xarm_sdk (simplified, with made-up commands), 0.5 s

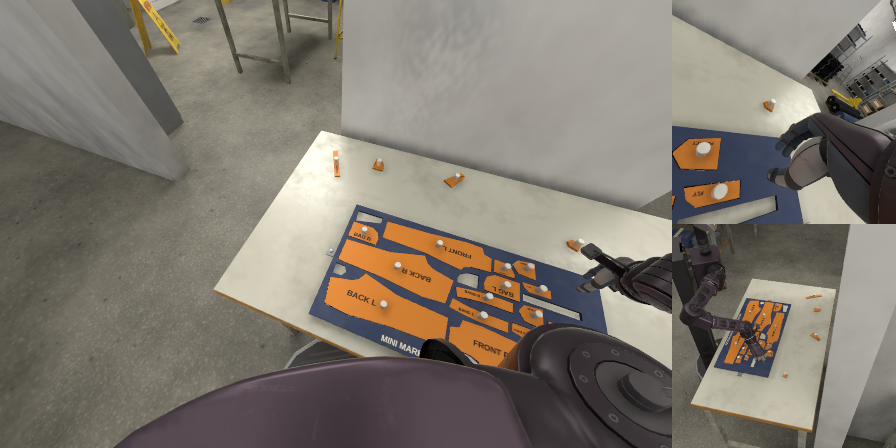R 200 -537 870, 0 1 -100, 40 -92 -1, 23, tips 12 22 105, 20 57 106, 6 57 105, -8 34 55, -18 33 50. Base. Camera 117 -13 1341, 53 -7 -85, -14 -99 0
arm.set_servo_cartesian([199.5, -537.0, 869.7, -179.5, -0.2, 23.6])
arm.set_gripper_position(243)
arm.move_thumb(12.4, 21.5, 104.9)
arm.move_index(20.1, 57.3, 105.6)
arm.move_middle(5.6, 57.0, 105.5)
arm.move_ring(-8.3, 34.1, 55.4)
arm.move_little(-18.1, 32.6, 50.1)
base.move(0.0, 0.0, 0.0)

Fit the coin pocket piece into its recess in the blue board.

arm.set_servo_cartesian([295.1, -632.2, 854.6, -180.0, 0.0, 23.5])
arm.move_thumb(12.4, 21.6, 104.9)
arm.move_index(20.2, 57.1, 104.8)
arm.move_middle(5.6, 56.9, 105.5)
arm.move_ring(-8.3, 34.1, 55.7)
arm.move_little(-17.7, 32.7, 49.6)
base.move(-0.1, -0.1, 0.0)
